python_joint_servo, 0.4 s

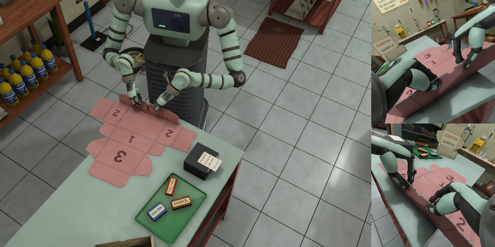R joints 24 20 -23 122 56 -102 77, 443 -68 868, -7 40 -91, 100 9 -3, 0, tips 13 33 104, 17 43 105, 2 41 104. L joints 38 33 -43 117 48 -75 79, 458 13 868, 0 -43 -90, -96 26 -12, 0, tips 13 -32 105, 18 -43 106, 4 -43 105. Torso joints 237. Base. Camera 1463 382 2180, -58 -13 -80, -23 97 2
right.servo_j([0.417, 0.352, -0.397, 2.138, 0.969, -1.772, 1.352])
right.gripper.move(0.000)
right.move_thumb(0.013, 0.033, 0.104)
right.move_index(0.017, 0.043, 0.105)
right.move_middle(0.002, 0.041, 0.104)
left.servo_j([0.655, 0.581, -0.748, 2.048, 0.837, -1.314, 1.387])
left.gripper.move(0.000)
left.move_thumb(0.013, -0.032, 0.105)
left.move_index(0.018, -0.043, 0.106)
left.move_middle(0.004, -0.043, 0.105)
torso.move(0.237)
base.move(0.000, 0.000, 0.000)

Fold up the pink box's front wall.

right.servo_j([0.409, 0.351, -0.402, 2.150, 0.947, -1.757, 1.347])
right.move_thumb(0.014, 0.067, 0.084)
right.move_index(0.016, 0.021, 0.092)
right.move_middle(0.004, 0.033, 0.100)
left.servo_j([0.627, 0.520, -0.732, 2.101, 0.816, -1.536, 1.606])
left.move_thumb(0.018, -0.066, 0.084)
left.move_index(0.015, -0.018, 0.092)
left.move_middle(0.004, -0.034, 0.099)
